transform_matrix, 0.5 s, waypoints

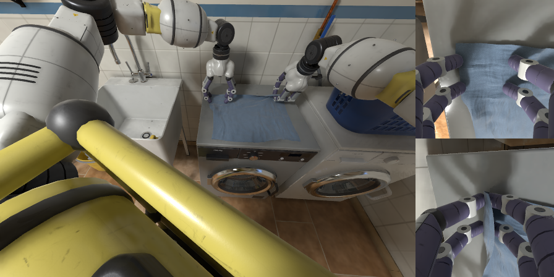R 1015 78 892, 40 22 -89, -77 -45 -45, 0, tips 29 -8 235, 29 13 235, -29 12 235, -29 -11 235. L 800 401 874, 0 0 -100, 50 -86 0, 82, tips 29 55 235, 29 -53 235, -29 -51 235, -29 49 234. Camera 134 41 1395, 52 34 -78, 55 -84 0
right matrix: 0.499 -0.771 0.395 1.015 -0.866 -0.446 0.224 0.078 0.003 -0.454 -0.891 0.892; gripper: 0.000; thumb: 0.029 -0.008 0.235; index: 0.029 0.013 0.235; middle: -0.029 0.012 0.235; ring: -0.029 -0.011 0.235
left matrix: 0.865 0.502 0.003 0.800 0.502 -0.865 0.003 0.401 0.004 -0.001 -1.000 0.874; gripper: 0.082; thumb: 0.029 0.055 0.235; index: 0.029 -0.053 0.235; middle: -0.029 -0.051 0.235; ring: -0.029 0.049 0.234

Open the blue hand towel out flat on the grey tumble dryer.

right matrix: 0.498 -0.772 0.396 1.020 -0.867 -0.444 0.225 0.071 0.003 -0.455 -0.890 0.893; thumb: 0.029 0.019 0.220; index: 0.029 -0.025 0.214; middle: -0.029 -0.026 0.214; ring: -0.029 0.027 0.214
left matrix: 0.865 0.502 -0.001 0.799 0.502 -0.865 0.003 0.403 0.001 -0.003 -1.000 0.865; gripper: 0.081; thumb: 0.029 0.050 0.234; index: 0.029 -0.056 0.236; middle: -0.029 -0.063 0.237; ring: -0.029 0.061 0.236
